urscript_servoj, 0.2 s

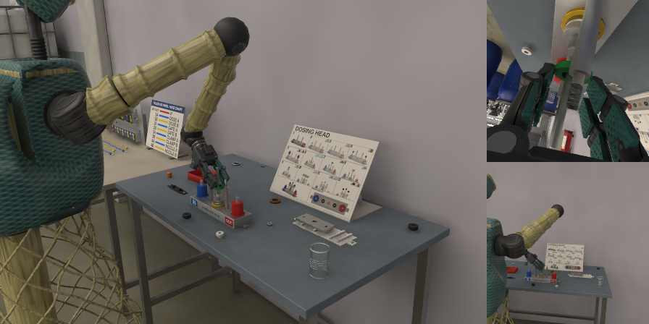R joints 121 27 32 131 -90 -91 3, 509 -309 132, -6 -77 -63, 100 -7 -1, 42. Torso joints 728. Base. Camera -377 -1515 668, 61 73 -30, 76 -65 -4
servoj([2.1159, 0.4777, 0.5551, 2.2833, -1.5706, -1.5968, 0.0460])
rq_move(160)
set_torso([0.728])
set_base([0.000, 0.000, 0.0000])

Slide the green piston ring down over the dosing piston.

servoj([2.0896, 0.4727, 0.5493, 2.2758, -1.5904, -1.5837, 0.0617])
rq_move(163)
set_torso([0.730])
set_base([0.000, 0.000, 0.0005])
